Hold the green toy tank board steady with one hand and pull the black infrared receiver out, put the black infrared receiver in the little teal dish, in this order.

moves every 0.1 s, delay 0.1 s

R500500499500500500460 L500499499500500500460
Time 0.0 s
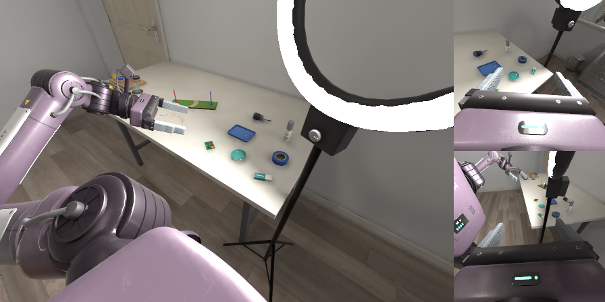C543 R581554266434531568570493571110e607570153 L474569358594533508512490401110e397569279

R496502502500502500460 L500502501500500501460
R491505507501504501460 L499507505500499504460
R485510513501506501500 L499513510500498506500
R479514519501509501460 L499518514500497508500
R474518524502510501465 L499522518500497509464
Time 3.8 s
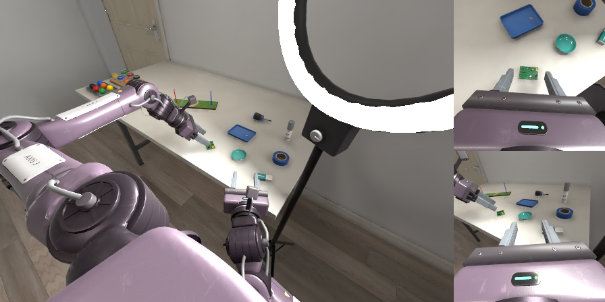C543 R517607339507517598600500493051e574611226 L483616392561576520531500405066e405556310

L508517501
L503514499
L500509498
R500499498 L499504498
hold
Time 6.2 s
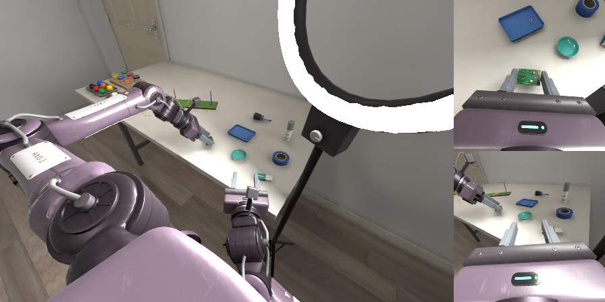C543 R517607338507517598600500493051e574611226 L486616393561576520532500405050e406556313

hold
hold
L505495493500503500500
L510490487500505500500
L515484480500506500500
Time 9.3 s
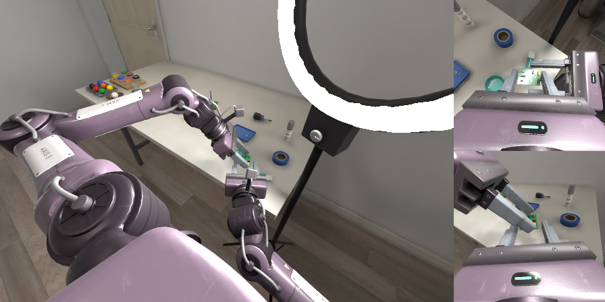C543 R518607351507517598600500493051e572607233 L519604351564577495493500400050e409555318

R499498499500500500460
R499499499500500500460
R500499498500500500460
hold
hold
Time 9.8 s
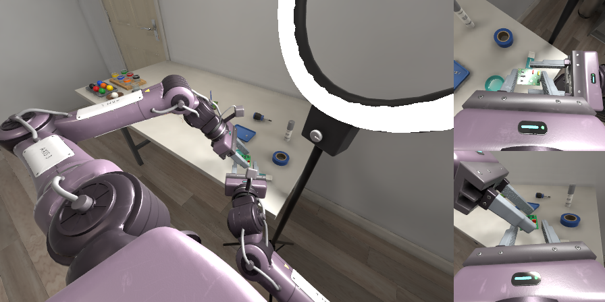C543 R518607351507518598600500493036e572607233 L519604351564577495493500400050e409555318

R500499499500500500464
hold
hold
L500499499500500500511
hold
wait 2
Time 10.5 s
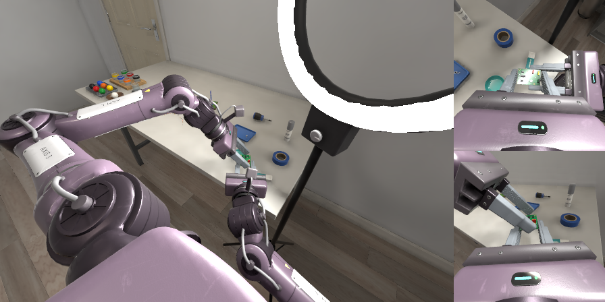C543 R518607351507518598600500493034e572607233 L519604351564577495493500400057e409555318

hold
hold
L500497498
L500494498
L499491497
L498490494
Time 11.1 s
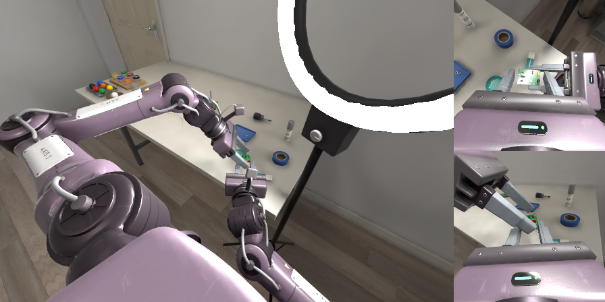C543 R518607351507518598600500493034e572607233 L519602351564577495493500400061e409555318

L496492491
L495496489
L496499490500500500460
L497500493
L498500496
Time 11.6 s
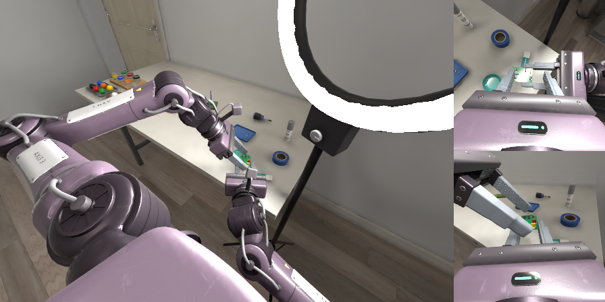C543 R518607351507518598600500493034e572607233 L517600347564577495493500400061e407556315

hold
hold
hold
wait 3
L500499498500500500480
hold
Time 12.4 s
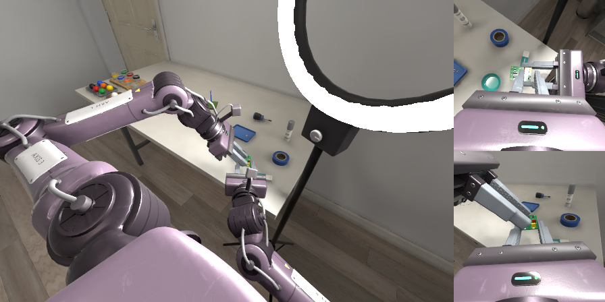C543 R518607351507518598600500493034e572607233 L517600347564577495493500400021e407556315

hold
hold
hold
hold
L500498499
L500496499
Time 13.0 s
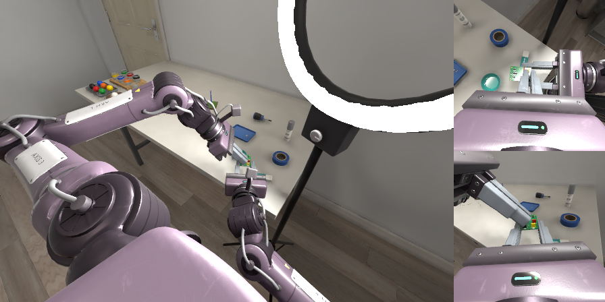C543 R518607351507518598600500493034e572607233 L517600346564577495493500400004e407556315

L500494499
L500493499
L500492499
L499491499
L498490498
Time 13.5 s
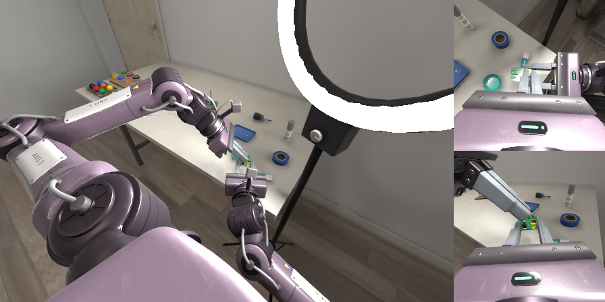C543 R518607351507518598600500493034e572607233 L517597347564577495493500400004e407556315

L496489498
L496490499
hold
hold
hold
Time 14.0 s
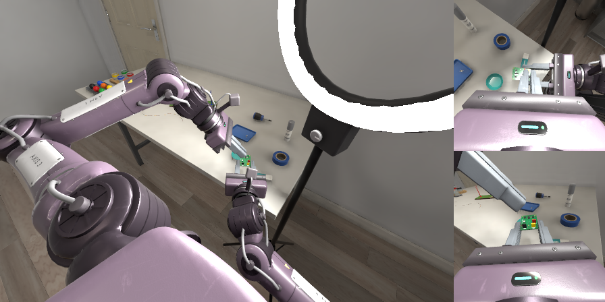C543 R518607351507518598600500493034e572607233 L516593347564577495493500400004e407556315

hold
L500499506
L500499516501500501500
L500500526
L501502533500500502500
L501509537500500502500
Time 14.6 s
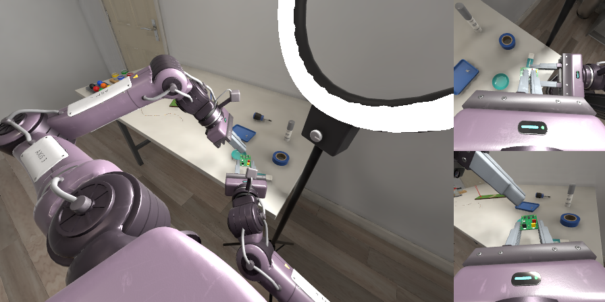C543 R518607351507518598600500493034e572607233 L516593354563577495493500400004e410555319

L501518538501499502500
L500530531501499502500
L499537521
L499535513501500501500
L499529508501500502500
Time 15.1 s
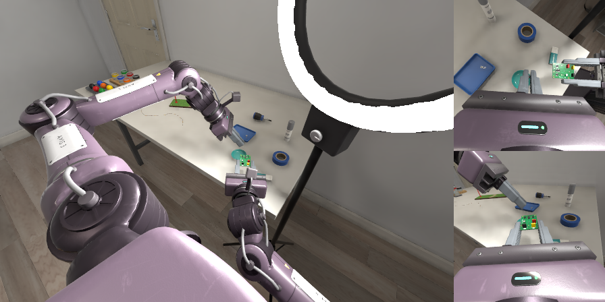C543 R518607351507518598600500493034e572607232 L516608372560580495493499400004e417552327

L500520504
L500511502501499501500
L500504500
hold
hold
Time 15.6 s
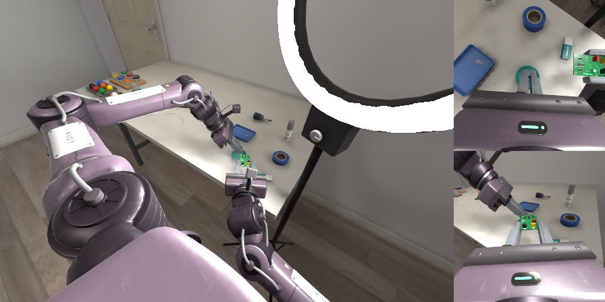C543 R518607351507518598600500493034e572607232 L516616375559581496493500400004e418552328

L499502499
L499505500
L499507501
L499507500500500500511
L499505500
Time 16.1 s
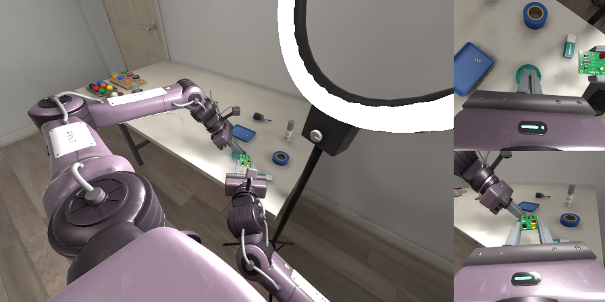C543 R518607351507518598600500493034e572607232 L515619375559581496493500400004e418552328

L499502499
hold
hold
L500499499
hold
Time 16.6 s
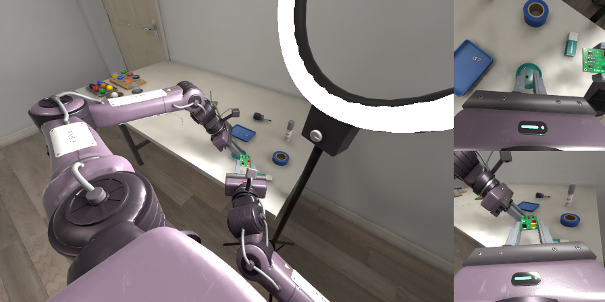C543 R518607351507518598600500493034e572607233 L515620376559581496493500400015e418552328

hold
hold
L500491498
L500482498500500499540
L501474496500500498540
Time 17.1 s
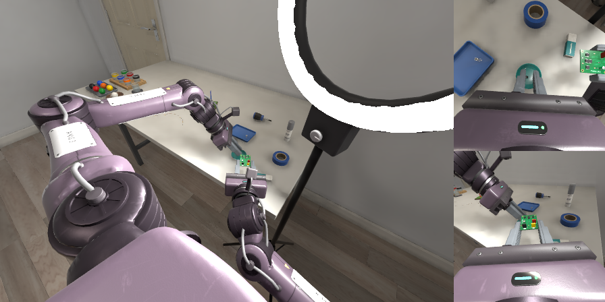C543 R518607351507518598600500493034e572607232 L515617375559580496493500400015e418552328

L502467492500500498540
L503460482500500498540e495504495
L504458472499500498527
L505463464499500498500
L506473458500500498500
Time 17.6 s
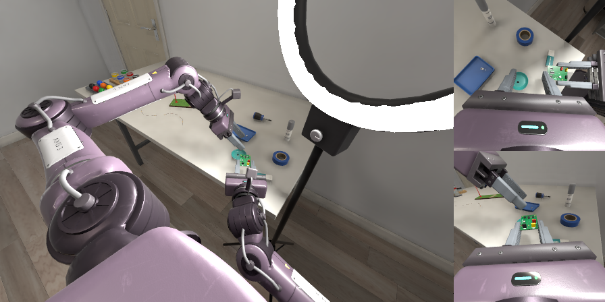C543 R518606351507518598600500493034e572607233 L517597364562578496494500400055e414553324

L505492461500500498500
L504510468
L503520481
L501521492e498504496
L500515498
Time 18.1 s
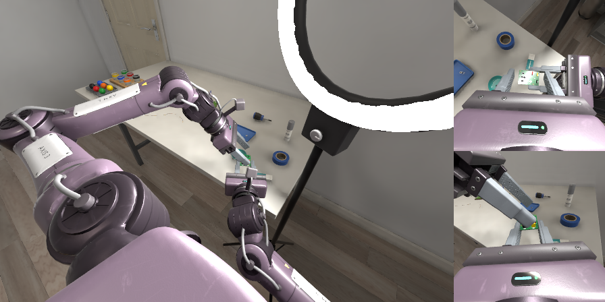C543 R518607351507518598600500493034e572607233 L519602351564577496494500400063e409555318

L500506499
L499502499
L500500499
hold
hold
L500500499
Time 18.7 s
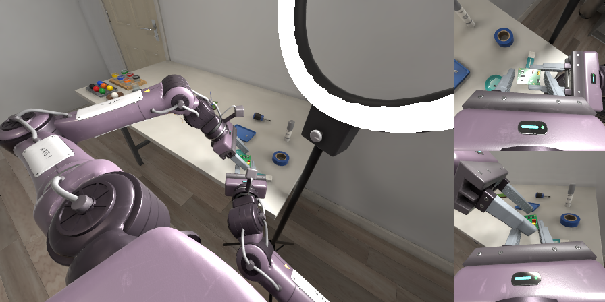C543 R518607351507518598600500493034e572607233 L519604351564577496494500400063e409555318

L500500500500500499482
hold
hold
hold
hold
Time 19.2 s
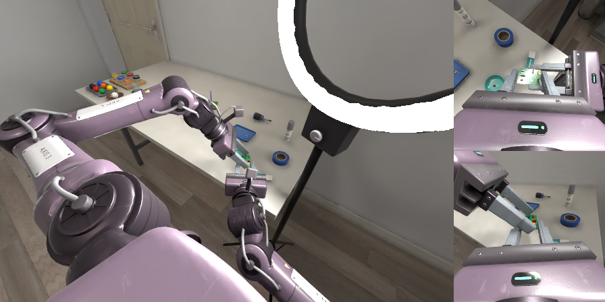C543 R518607351507518598600500493034e572607233 L519604351564576495494500400050e409555318

hold
hold
hold
R500499498500500500515
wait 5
R499499495 L500499502500499500500
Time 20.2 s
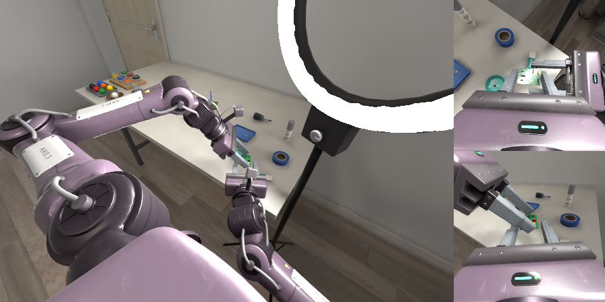C543 R518607351507518598600500493049e572607233 L519604352564576496494500400050e409555318

R499499488 L501499508500497500500
R499499479 L498500515500495500500
R498499471e513496495 L493502521500493500500
R497499468501500500540e516492499 L485504525501492500500
R498500469501500500540e514492500 L476506529501492500500
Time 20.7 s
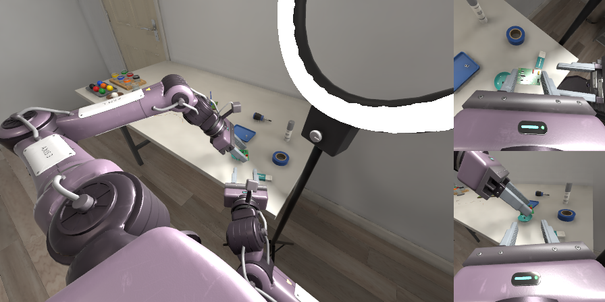C543 R517607341507518598600500493049e575607230 L517605360565576501502500400050e410555319

R498500475500500500540e510492502 L470508531500492500500
R498499482500500500540e507491505 L467509531500491500500
R499499489500501500540e504493505 L467510532500491501500
R500499495500501500530 L467510532500492501500
L468510532501492500500
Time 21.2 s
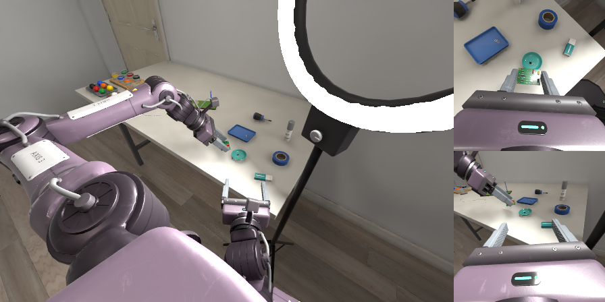C543 R516607331507518598600500493101e582602231 L500610378563577511518499402050e406556314

L468510531501491500500e498501500
L472512526500492500500e500502502
L481517518500495500500
L489519510501497500500
L496518503
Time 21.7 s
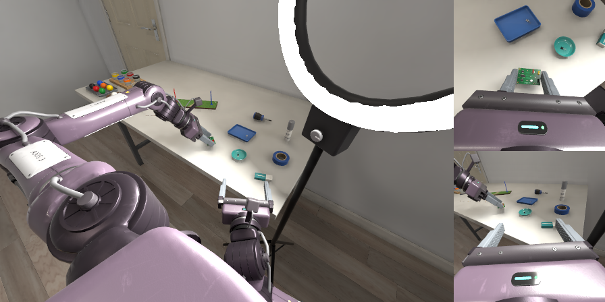C543 R516606331507518598600500492110e581602232 L486619392561576520531500405050e406555313

L499512499500499500514
L500506499
hold
hold
hold
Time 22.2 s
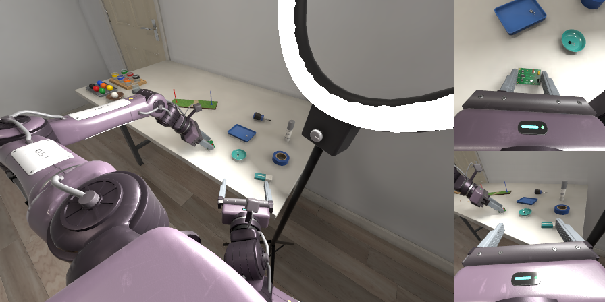C543 R516606331507518598600500492110e581602232 L485623393561576520531499405054e406555313

hold
hold
L500499498
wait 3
L500492499
L499484499500500500540
L494476497500500500540
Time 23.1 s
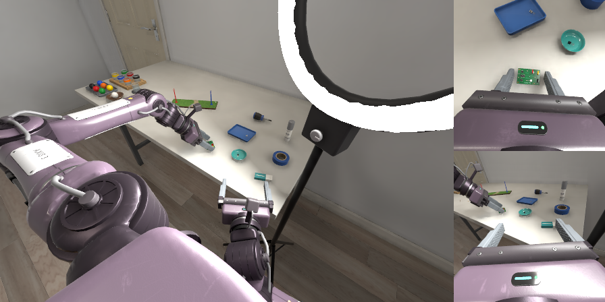C543 R516606331507518598600500492110e581602232 L485621392561576520531500405064e406554313

L488473494500500500540e495501493
L481475492500500500540e494503488
L477479491500500500540e493502487
L479484492500500500533
L485489494
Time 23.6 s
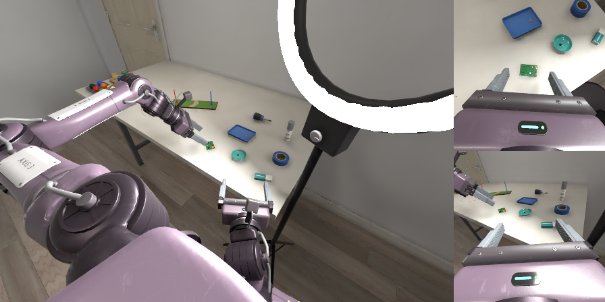C543 R516607331507518598600500492110e581602232 L478610390561576520532500405092e403556307

L493494497
hold
hold
hold
hold
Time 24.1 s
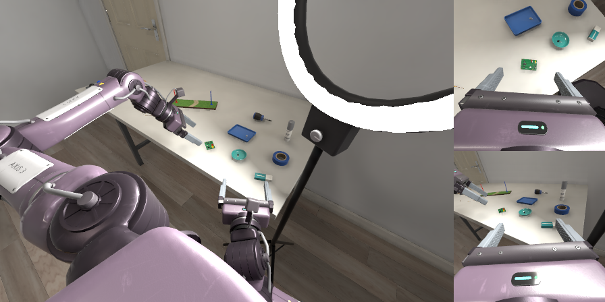C543 R516607331507518598600500492110e581602232 L474607389561577520532500405110e402555305

hold
hold
hold
hold
hold
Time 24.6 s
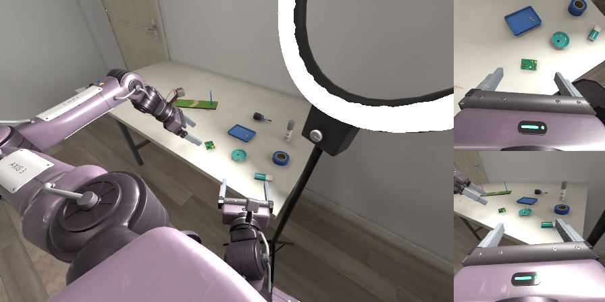C543 R516607331507518598600500492110e581602232 L474607389561577520532500405110e402555305

hold
hold
hold
hold
hold
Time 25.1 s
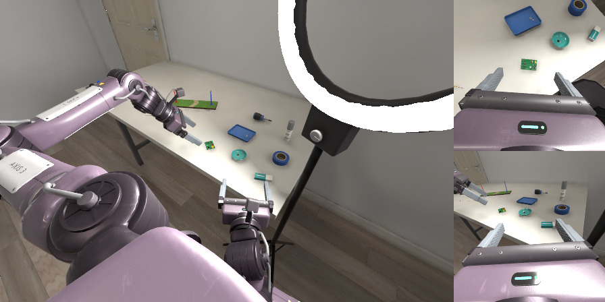C543 R516607331507518598600500492110e581602232 L474607389561577520532500405110e402555305

done
